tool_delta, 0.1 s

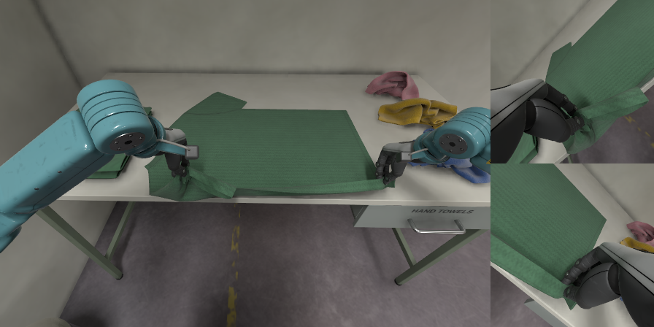R 357 448 377, -1 99 -15, 2 15 99, 0, tips 12 45 122, 24 53 124, 4 58 126. L -140 362 322, -1 100 -7, -2 -7 -100, 0, tips 22 -50 121, 23 -61 127, 5 -47 121. Base. Head 0 46. Camera 1307, 0 72 70, 100 0 0

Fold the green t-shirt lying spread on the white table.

R499507496504500500500t507525487i496484492m501487494 L501473486499501500500t497479488i496526489m500500499 B500500500 E501500
